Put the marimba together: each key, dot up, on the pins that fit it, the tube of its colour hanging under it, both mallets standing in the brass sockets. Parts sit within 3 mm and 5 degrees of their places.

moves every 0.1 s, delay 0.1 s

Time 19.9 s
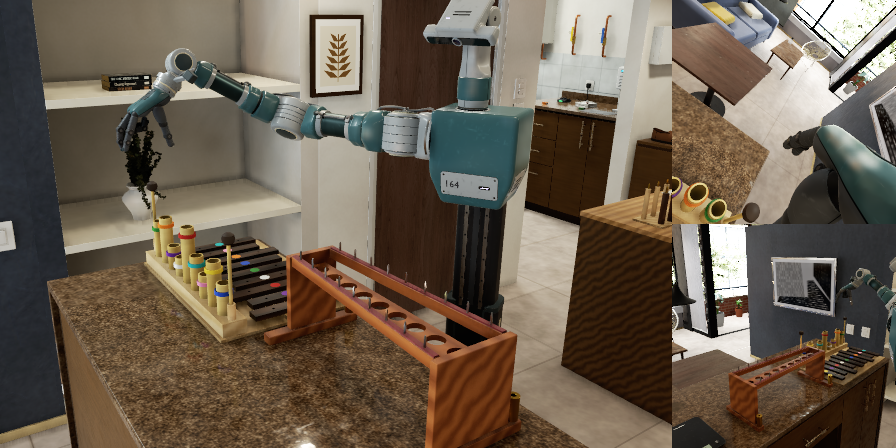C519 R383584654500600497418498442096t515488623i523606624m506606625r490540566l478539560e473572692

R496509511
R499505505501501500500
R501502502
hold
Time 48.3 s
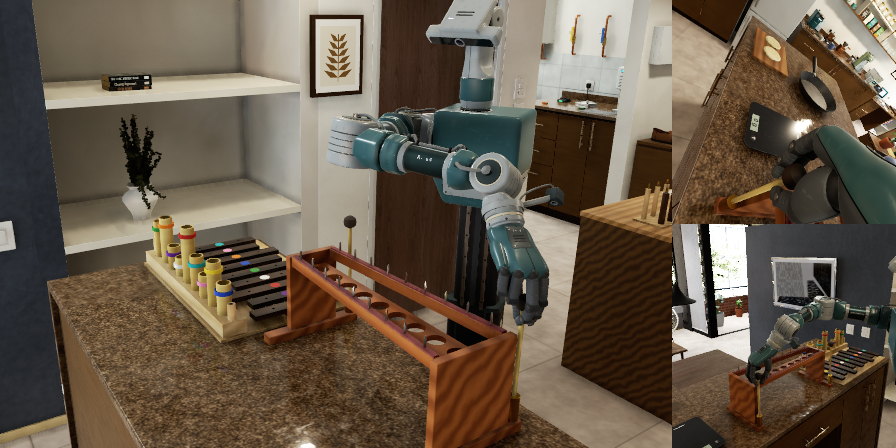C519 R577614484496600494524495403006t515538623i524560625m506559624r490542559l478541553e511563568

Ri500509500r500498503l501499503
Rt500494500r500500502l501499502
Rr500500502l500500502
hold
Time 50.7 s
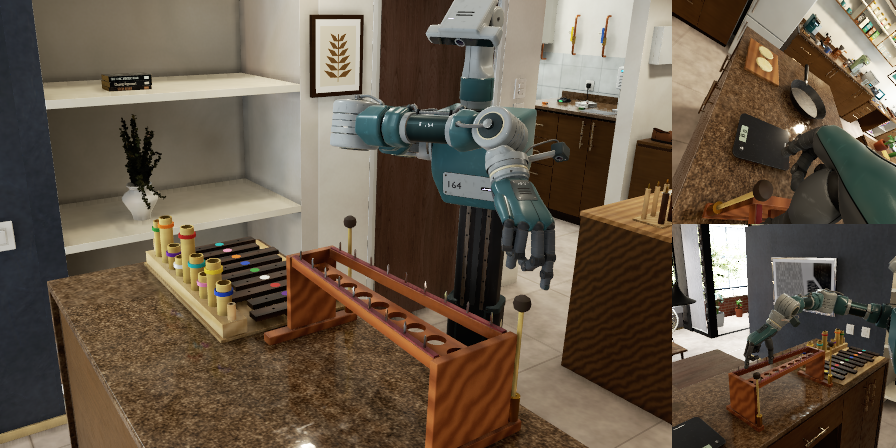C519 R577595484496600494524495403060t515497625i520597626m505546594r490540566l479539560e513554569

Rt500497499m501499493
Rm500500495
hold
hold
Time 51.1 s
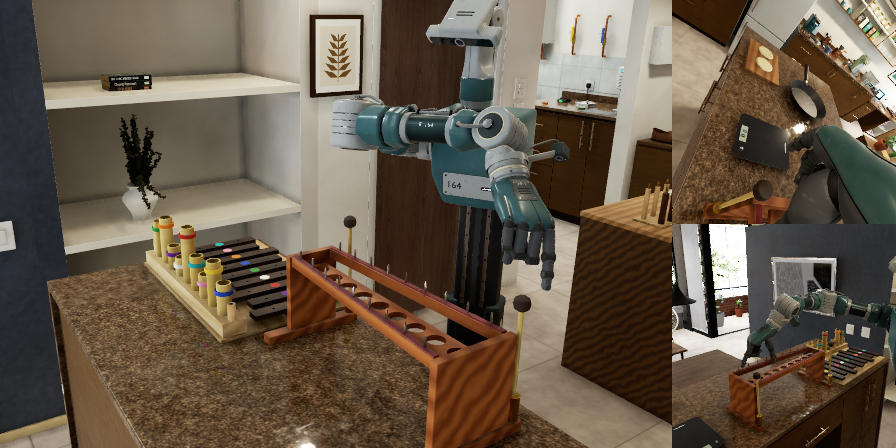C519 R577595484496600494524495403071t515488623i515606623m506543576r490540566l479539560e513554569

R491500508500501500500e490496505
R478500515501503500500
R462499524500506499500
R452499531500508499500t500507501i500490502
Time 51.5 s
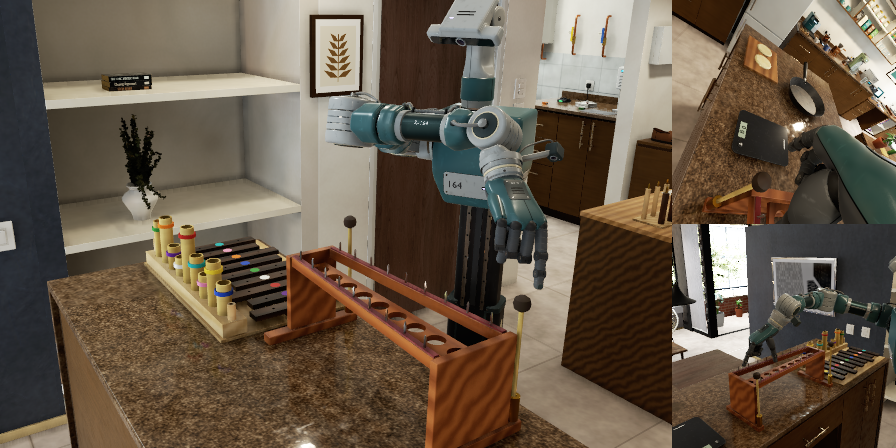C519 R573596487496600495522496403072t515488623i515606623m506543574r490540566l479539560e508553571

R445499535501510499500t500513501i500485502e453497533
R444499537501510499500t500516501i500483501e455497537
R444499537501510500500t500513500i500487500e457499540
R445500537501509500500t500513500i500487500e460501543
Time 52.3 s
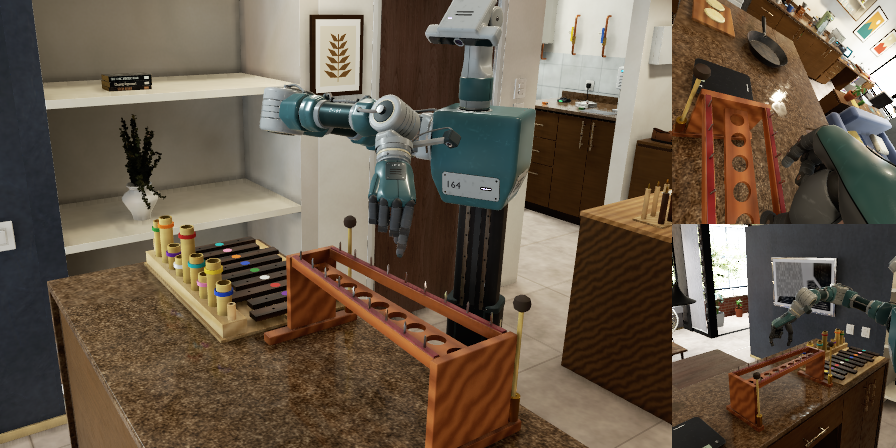C519 R528596515497600496495496400034t515512624i515580625m506543574r490540566l479539559e474553603

R444500536501510499500t500503500l500500501
R445499537501510500500t500504500
R445500536501509500500t500503500i500497500m500500499l500500499
R445500535501509500500t500501500i499500500m500499500l500500499
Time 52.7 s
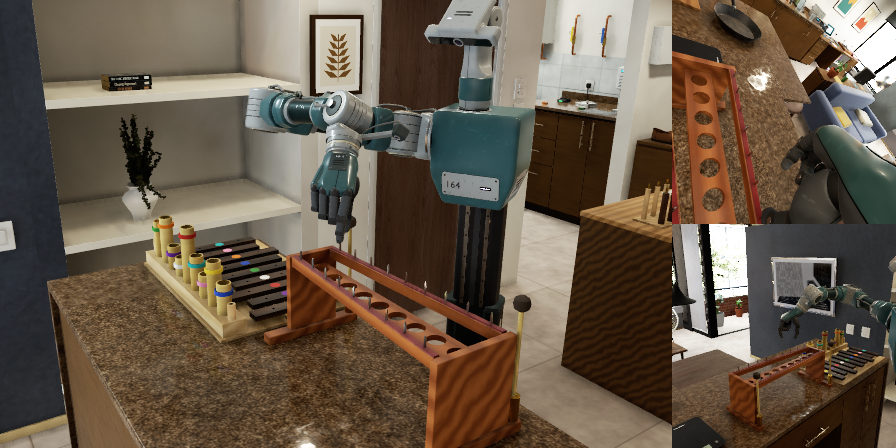C519 R504595529498600497481497402030t515515624i515577625m506544574r490541566l479539560e464556625

R444500536501510499500t500503500i500497500e493509551
R444500536501510499500t500501500i500501500
R444499536501510500500l500500501
R445500536501510500500t500499500
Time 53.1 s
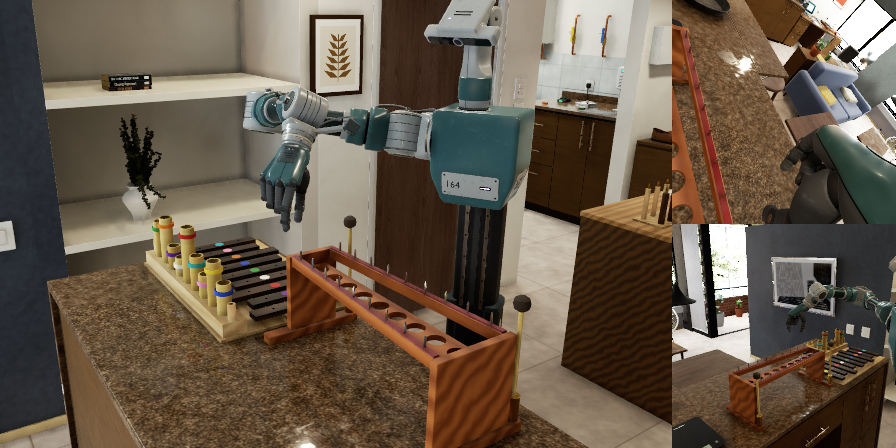C519 R480595544499600498468498405026t515518624i515575625m506543574r490541566l479539559e461561646

R445500536501510500500
R446500538501510499500
R448502541501510500500
R451503545500510500500
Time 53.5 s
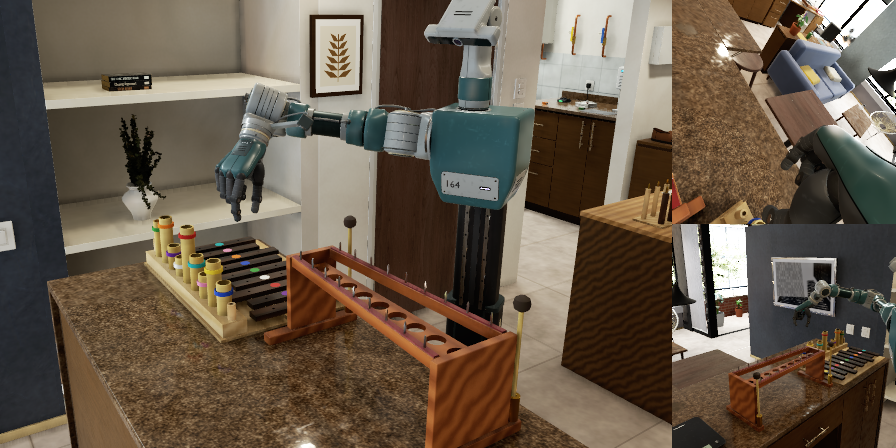C519 R456596559500600500455500411027t515517624i515576625m506543574r490541566l478539560e462566662

R456505549500509500500
R460507552501509500500
R463509554501510501500
R464510555500510501500
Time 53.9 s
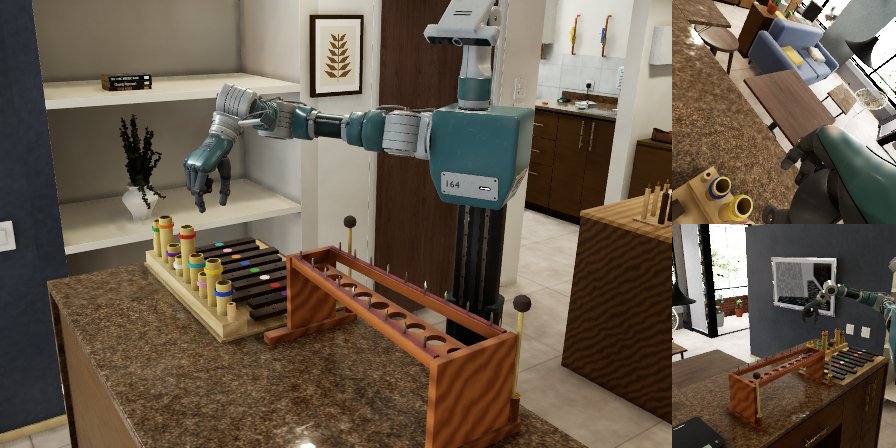C519 R439598576500600500445500417027t515517624i515576625m506543574r490541566l478539560e466571678

R465511555500509500500e517512533
R467512553500509500500
R473520542500507500500
R482527530501505501500
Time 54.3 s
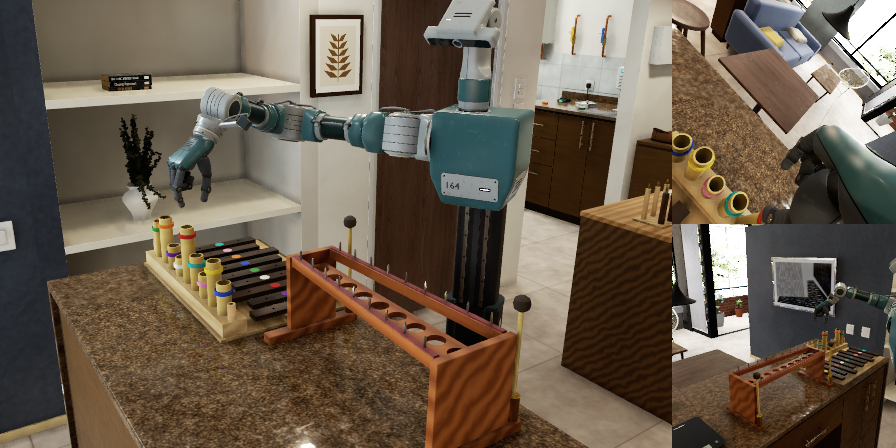C519 R422603601500600500433500426027t515517624i515576625m506543574r490541566l478539560e473575691

R492530516501503501500
R498524506
R501514500
Re501505499
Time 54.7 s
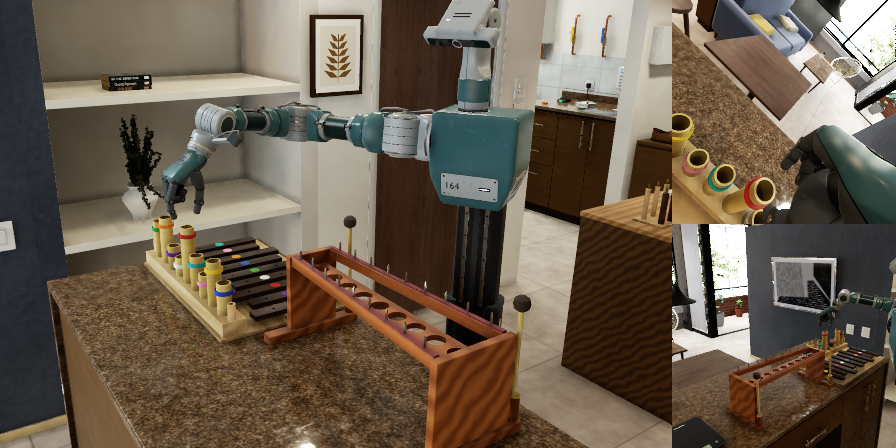C519 R416614609500600500429500430028t515517624i515576625m506543574r490541566l478539560e477576696

hold
hold
hold
hold
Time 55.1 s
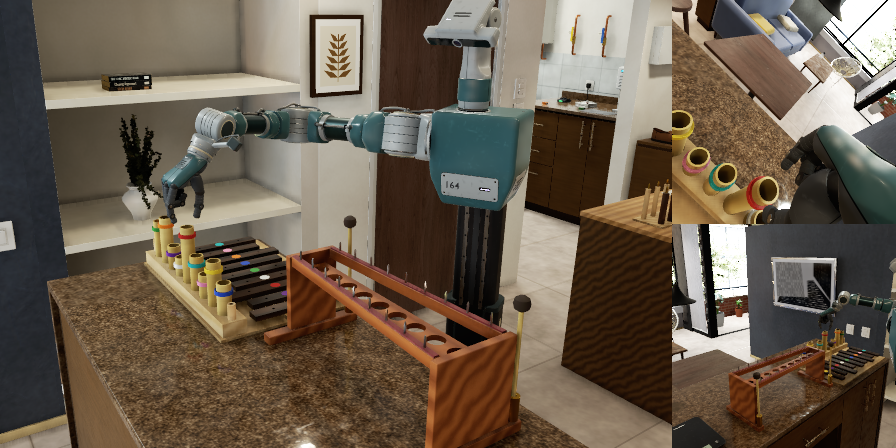C519 R416615609500600500429500430027t515517624i515576625m506543574r490541566l478539560e477577696

hold
R503499500
hold
hold
R502499500
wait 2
R502507500
R502514500
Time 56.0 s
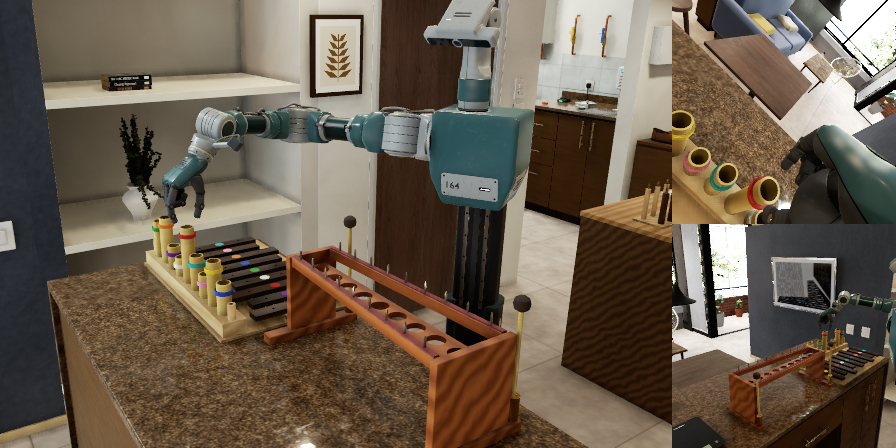C519 R416615608500600500429500430027t515517624i515576625m506543574r490541566l478539560e477577696

R502517500
R502515500
R502509500500500500500
hold
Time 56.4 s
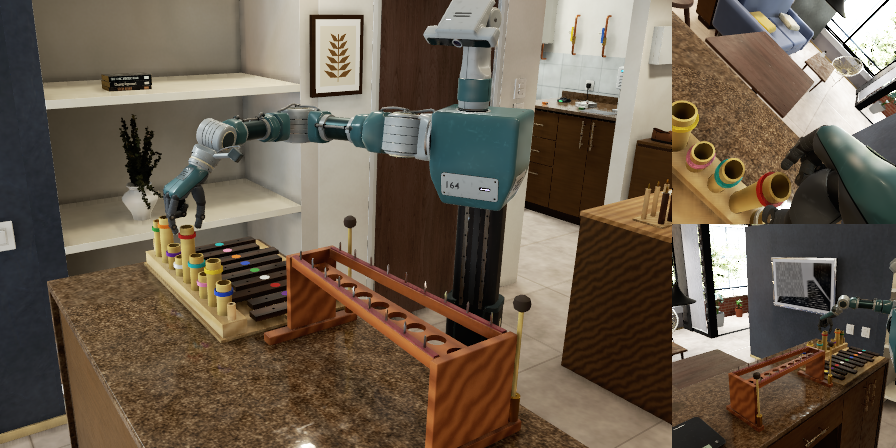C519 R416622608500600500429500430027t515517624i515576625m506543574r490541566l478539560e477577697

hold
Rt500503500i500498500
Rt500505500i500495500
hold
Rt500504500i500496500
Rt500504500i500496500m500501500
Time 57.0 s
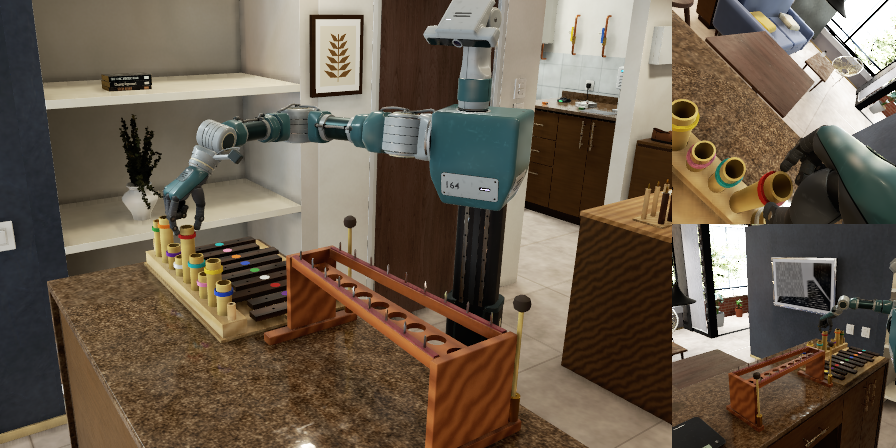C519 R416622608500600500429500429022t515521624i515573625m506543574r490541566l478539560e477577697

Rt500504500i500496500
Rt500504500i500496500
Rt500504500i500496500
Rt500502499i500498499
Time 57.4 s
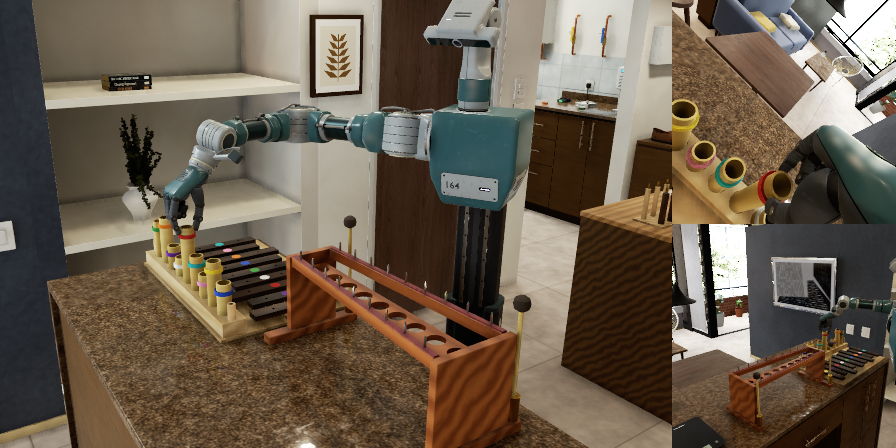C519 R416622608500600500429500429017t515525624i515569625m506544574r490541566l478539560e477577697

Rt500507498i500493498m500500498r500500498l501500498
Rt500511497i501488497m500500497r500500497l501500497
Rt501512497m500500497
R502498501t501512497i502488497m500500497r500500497l501500497
R502492501m500500497r500500497
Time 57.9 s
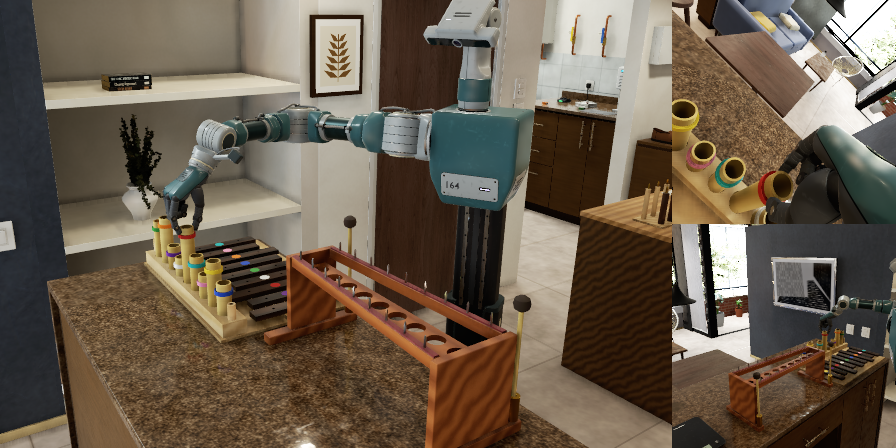C519 R416622608500600500429500429015t515526624i515568625m506544571r491541563l479539557e477577697

R502484500m500500497l500500498
R502477500m500500497r499500497l500500498
R502474500
R502477500m500500497r500501497l500501498
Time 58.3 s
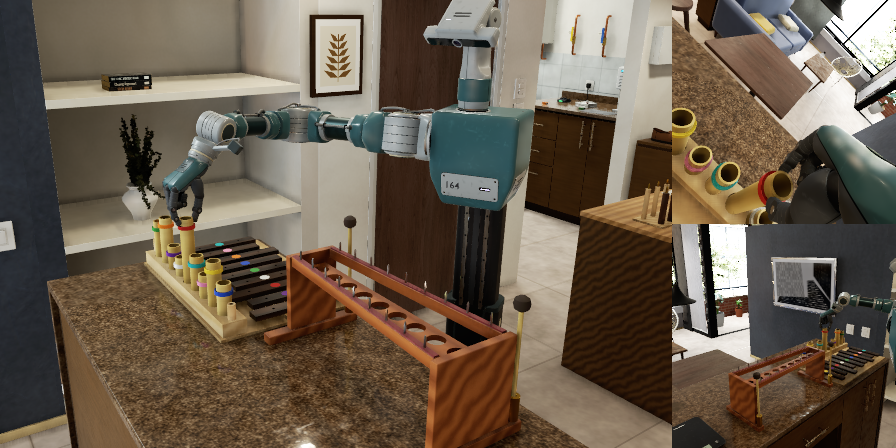C519 R416617608500600500429500430015t515526624i516567625m506544568r490540560l479539555e477576697

R502483500
R502490501m500500497r500501498l500501498
hold
hold
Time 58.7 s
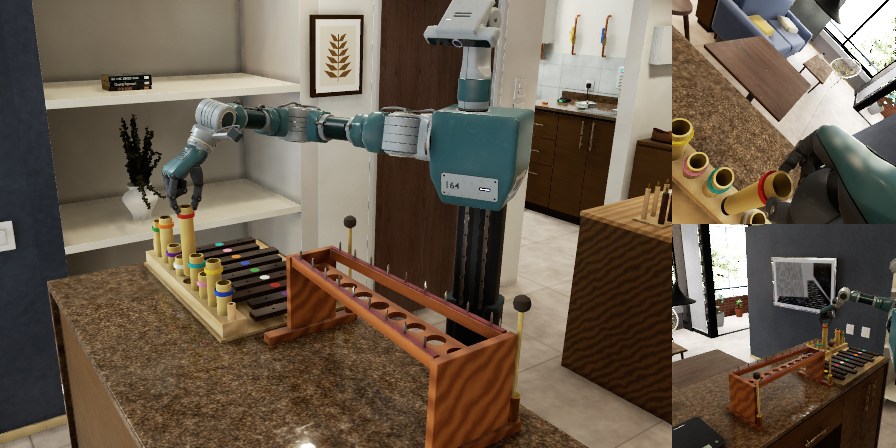C519 R416610608500600500429500429015t515526624i516567625m506544564r490541557l479540552e476576696

Rm500501499r500501499l500501499
R503499501
R511493505
R520486511e510507512
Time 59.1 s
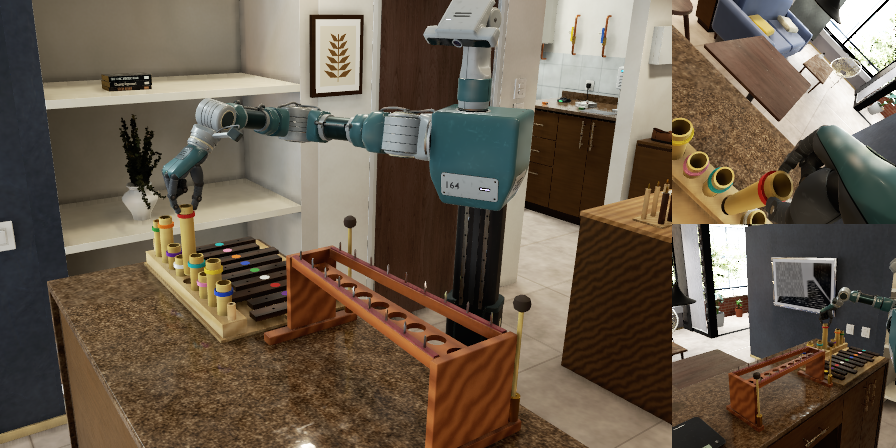C519 R417610609500600500429500429015t515526624i516567625m506545563r490542556l478541551e476576696

R530478515e514510517
R537473514499499501500e514509516
R541469501e505504505
R543466484
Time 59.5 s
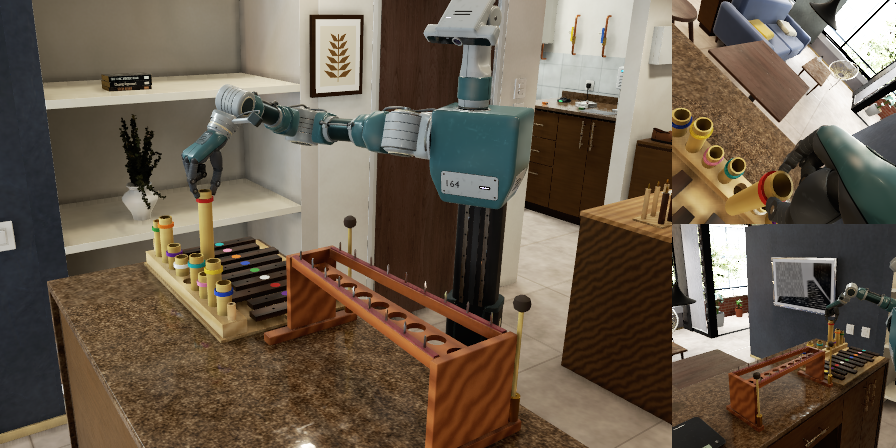C519 R429601614498600499429498429015t515526624i516567625m506545563r490542556l478541551e481579701

R543464468
R542465460501499499500
R542464458
R542464458
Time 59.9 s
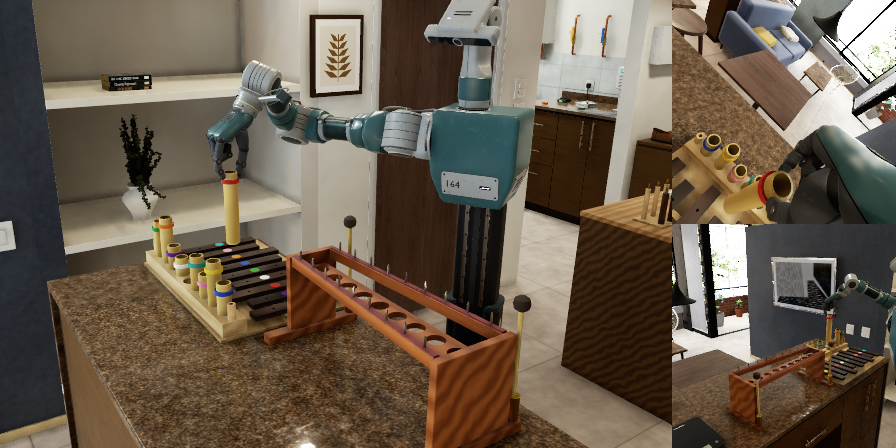C519 R446586602499600500430499429015t515526624i516567625m506545563r490542556l478541551e476576695

R543465459500499500500
R543468458
R544473456e484472449
R545480453
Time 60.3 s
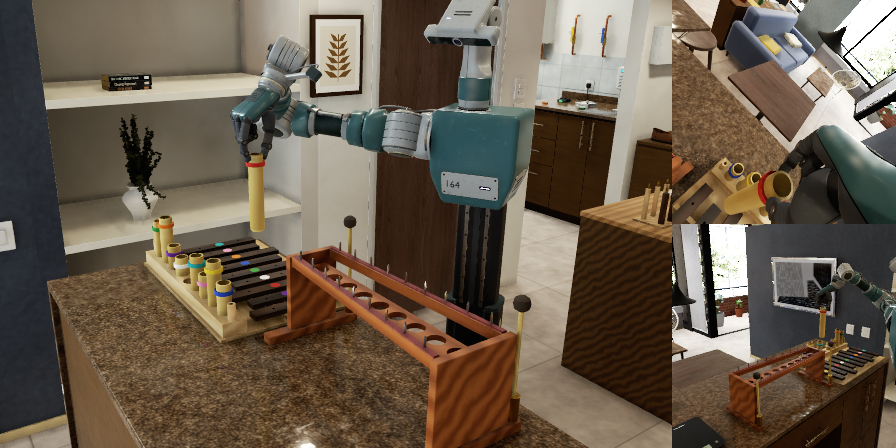C519 R463573584498600500430499428015t515526624i516567625m506545563r490542556l478541551e465567675

R545488451500499500500
R545495449
R544498449
R544499449499499500500e506480443
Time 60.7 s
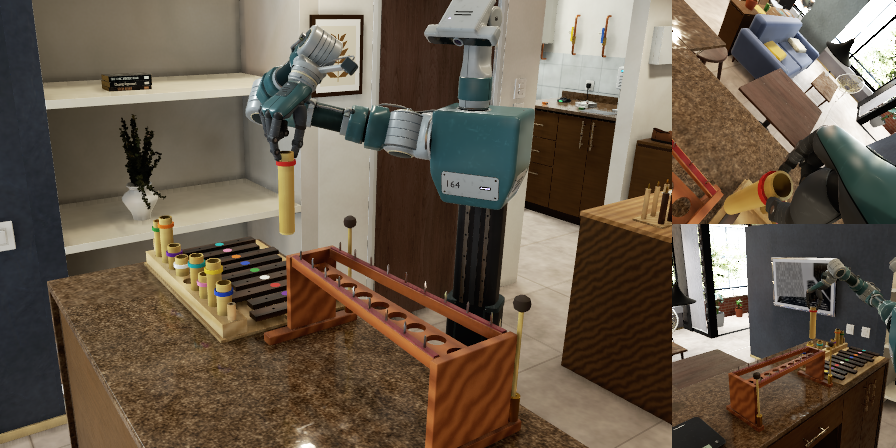C519 R480569564498600500431499428015t515526624i516567625m506545563r490542556l478541551e462556651

R544499449e510481444
R544499449499499500500e515483443
R544500449500499500500e519486443
R544499449500499500500e524487444
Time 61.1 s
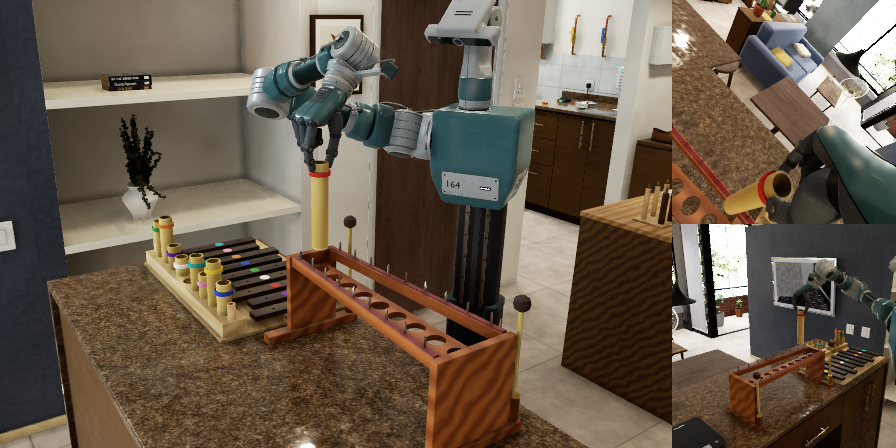C519 R498569542499600500432499427015t515526624i516567625m506545563r490542556l478541551e466547627

R544499449e528489446
R544499450499499500500e532491448
R544499450e535493451
R544499449499499500500e539494453
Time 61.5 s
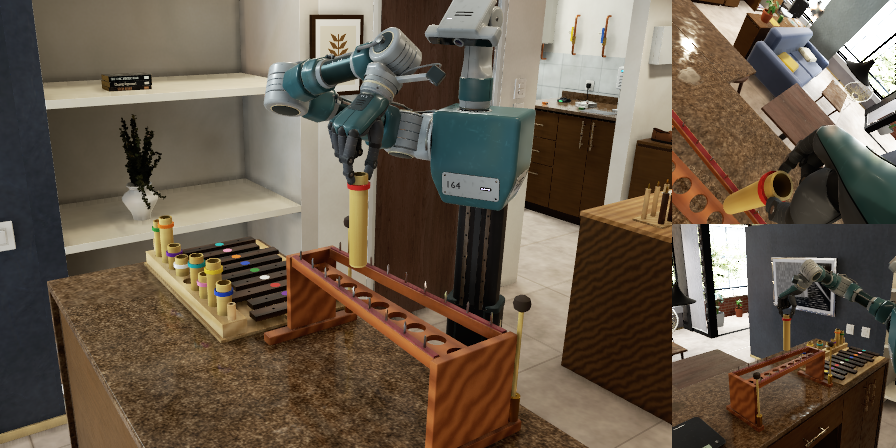C519 R515569521499600500433499426015t515526624i516567625m506545563r490542556l478541551e478542603

R544500449e544496455
R543500449500499500500e548498457
R543500449e553500460
R543500450499499500500e557501463
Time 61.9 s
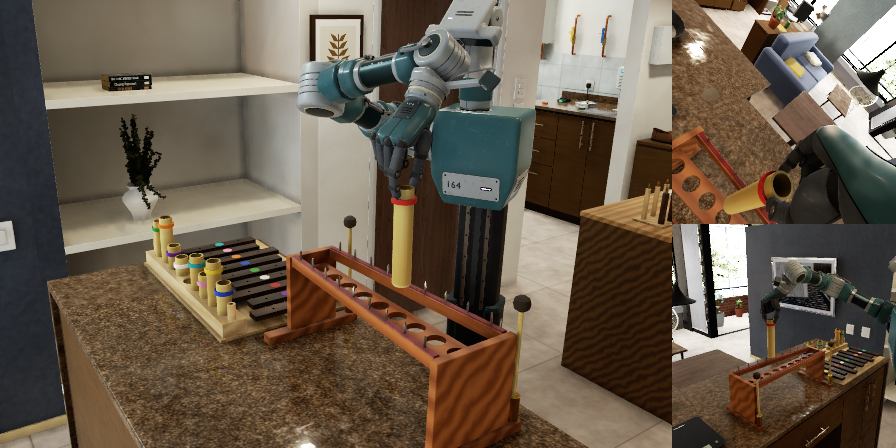C519 R533569500499600501434500425015t515526624i516567625m506545563r490542556l478541551e496539584

R542502452e560504468
R538507456t502512497r499501499
R528517468499499500500
R517525480
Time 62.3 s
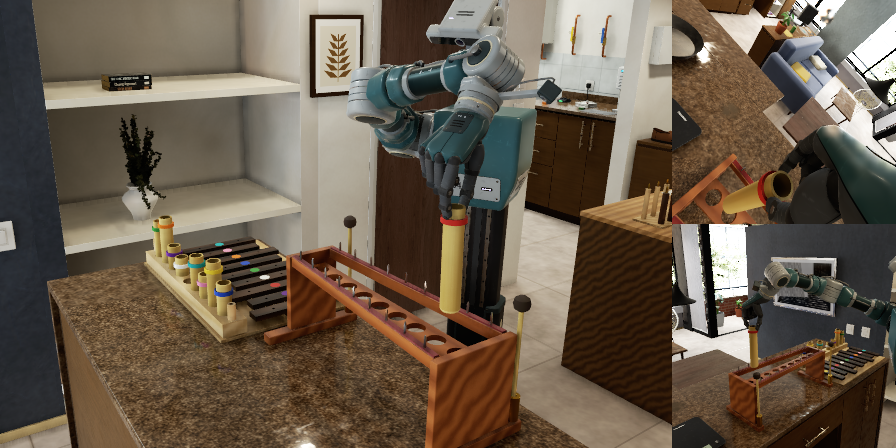C519 R549571480499600501434500425015t516526624i516568625m506545563r490543556l478541551e521541571

R506526491
R501522498
R499513502
R500504502
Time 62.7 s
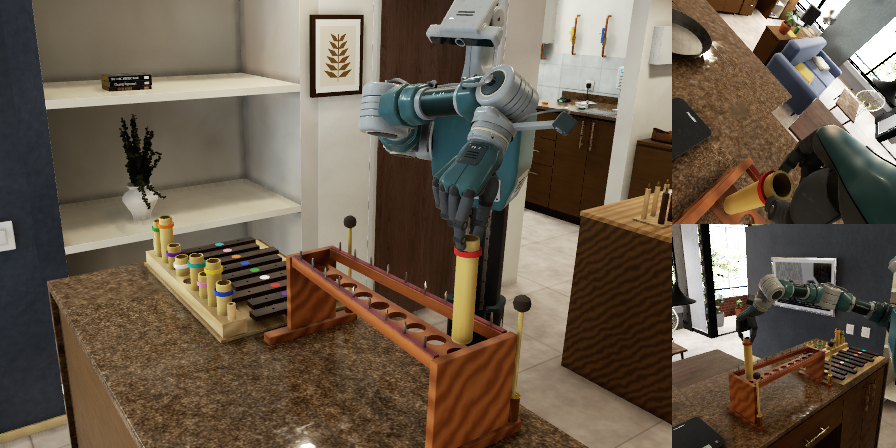C519 R552581476499600501435500424015t516526624i516568625m506545563r490543556l478541551e526547567

hold
hold
hold
hold
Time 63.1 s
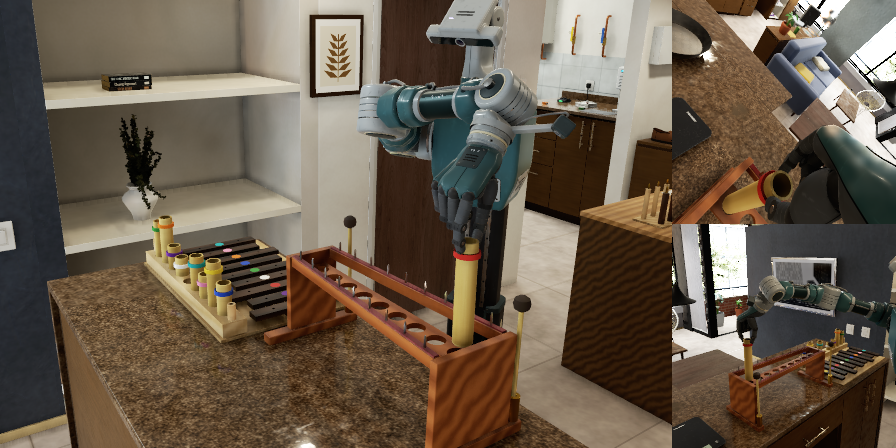C519 R552581477499600500435500424015t516526624i516568625m506545563r490543556l478541551e526547567

R499500502
hold
hold
hold
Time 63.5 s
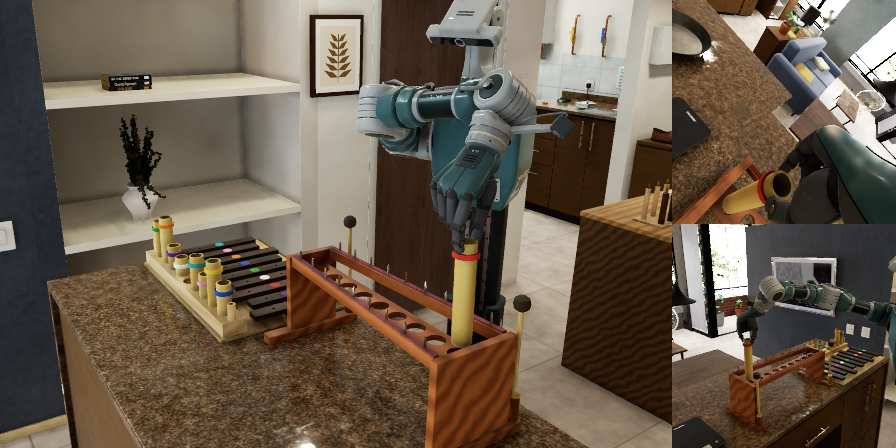C519 R552582477499600500435500424015t516526624i516568625m506545563r490543556l478541551e525547567

R501503502500500501500
R500507502500501502500
R500508501
R500506501
